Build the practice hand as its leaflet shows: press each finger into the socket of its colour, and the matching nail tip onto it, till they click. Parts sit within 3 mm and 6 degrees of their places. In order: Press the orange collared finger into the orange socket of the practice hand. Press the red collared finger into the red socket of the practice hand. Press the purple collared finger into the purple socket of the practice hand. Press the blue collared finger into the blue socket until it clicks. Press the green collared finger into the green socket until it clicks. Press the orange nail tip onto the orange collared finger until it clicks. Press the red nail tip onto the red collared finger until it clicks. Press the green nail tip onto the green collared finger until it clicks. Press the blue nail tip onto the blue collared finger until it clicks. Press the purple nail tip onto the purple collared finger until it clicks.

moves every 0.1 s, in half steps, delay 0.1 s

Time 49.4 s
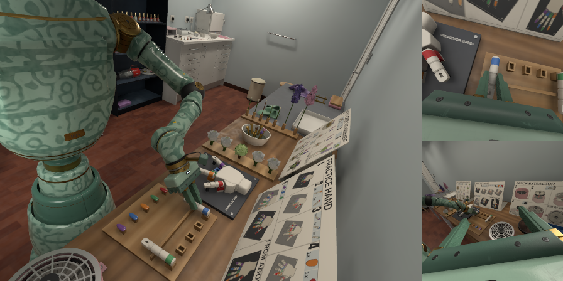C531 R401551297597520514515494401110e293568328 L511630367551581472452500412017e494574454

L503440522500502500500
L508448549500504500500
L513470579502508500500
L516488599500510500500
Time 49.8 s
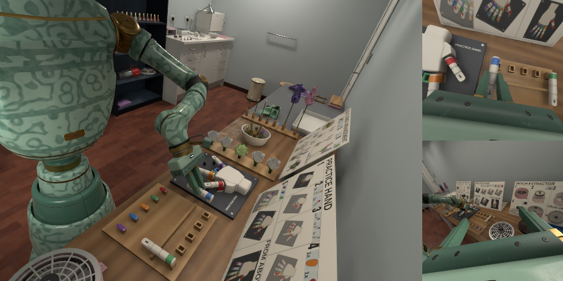C531 R401551296597520514515494401110e293568328 L512620377550581470449500414017e498569465

L515496605500510500500
L515498607500510500500
L515498607502512500500
L515498607502512500500
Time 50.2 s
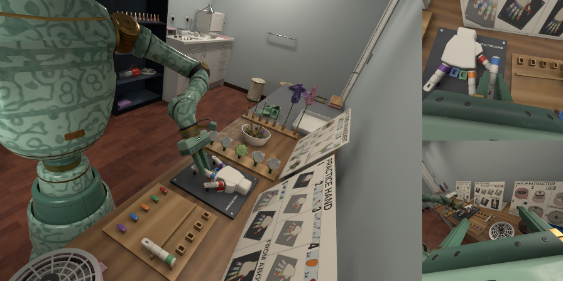C531 R401551297597520514515494401110e293568328 L515620397548581466443500418017e497564483

L515498607500512500500
L513500597500510500500
L510506577500508500500
L506510550
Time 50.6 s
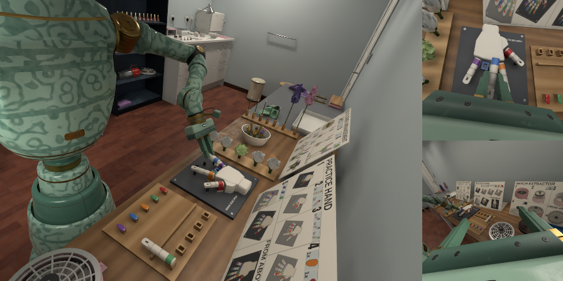C531 R401551297597520514515494401110e293568328 L518620418546581463437500422017e490553505

L504512524
L501512506
L500508500
hold
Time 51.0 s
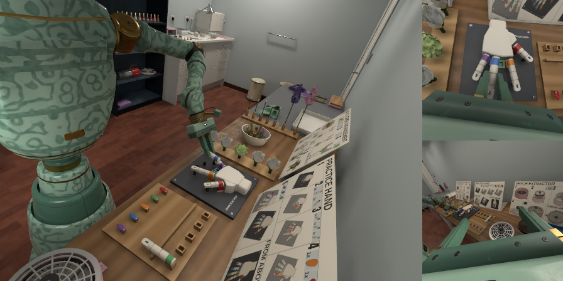C531 R401551297597520514515494401110e293568328 L519622423545581462436500423017e487550510

hold
hold
L500500500
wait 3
L505510495
L513520490
